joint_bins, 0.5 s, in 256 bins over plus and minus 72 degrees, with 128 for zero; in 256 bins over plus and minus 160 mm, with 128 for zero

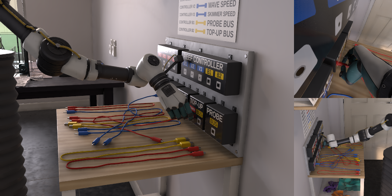R joints 16 47 51 -1 -64 124, 366 -770 49, 40 -28 -87, -59 -81 0, 0, tips 15 35 106, 18 57 109, 7 45 63, -10 42 56, -22 42 51. Torso joints 402. Base. Camera -469 -1225 373, 77 58 -26, 60 -80 1

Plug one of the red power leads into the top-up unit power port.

127 128 129 128 127 128 31 124 104 139 123 153 141 128 128 130 128 126 129 128 128 128 128 128 128 128
